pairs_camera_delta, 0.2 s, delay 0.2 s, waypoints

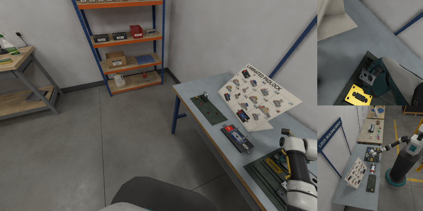R 669 294 639, -20 73 65, 92 -10 39, 43, tips 15 17 124, 24 76 125, 6 76 125, -10 40 66, -22 39 60. Base. Camera 691, 0 -69 -73

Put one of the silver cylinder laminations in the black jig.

position x=+0 y=+0 z=+0 grip=-28 thumb thumb_x=+0 thumb_y=+12 thumb_z=+0 index index_x=+0 index_y=-13 index_z=+0 middle middle_x=+0 middle_y=-13 middle_z=+0 ring ring_x=+0 ring_y=+0 ring_z=+0 little little_x=+0 little_y=+0 little_z=+0 | base forward=+0 left=+0 turn_left=+0.0
